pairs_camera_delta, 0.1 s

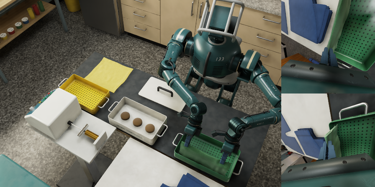R 237 258 1412, -19 88 44, 47 -31 82, 4. L 399 328 1344, -19 88 44, 48 -31 82, 4. Base. Camera 1420, -6 -63 -77

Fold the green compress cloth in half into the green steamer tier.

R: position x=+8 y=+8 z=+28 rotation rx=+1.0 ry=+0.3 rz=-0.3 grip=-4 | L: position x=+10 y=+8 z=+28 rotation rx=+1.3 ry=+0.6 rz=-0.6 grip=-4
